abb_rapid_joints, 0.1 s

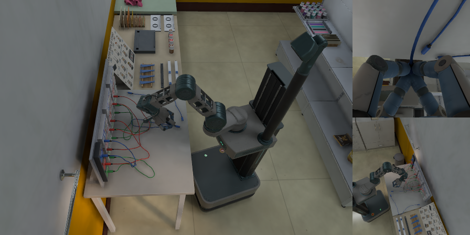R joints -10 32 34 105 29 75 97, 415 -123 894, -58 10 -81, -68 -60 42, 5, tips 0 -15 155, 16 0 156, 0 8 153, -10 0 153. Torso joints 578. Base. Camera 752 764 2189, -23 -57 -79, -94 33 4
MoveAbsJ [-10.1,32.2,33.6,104.9,29.2,75.4,96.7], vmax, fine, tool0;
g_MoveTo 4.8;
Set_thumb [0.0,-15.4,155.1];
Set_index [15.6,0.0,155.6];
Set_middle [0.0,8.4,152.7];
Set_ring [-9.8,0.0,153.1];
Set_torso [578.4];
Set_base [0.0,0.0,0.0];

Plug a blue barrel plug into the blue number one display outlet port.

MoveAbsJ [-4.0,14.1,30.6,105.9,43.2,75.1,78.9], vmax, fine, tool0;
g_MoveTo 0.0;
Set_thumb [0.0,6.1,142.1];
Set_index [-17.9,0.0,131.6];
Set_middle [0.0,-17.6,132.7];
Set_ring [16.7,0.0,133.1];
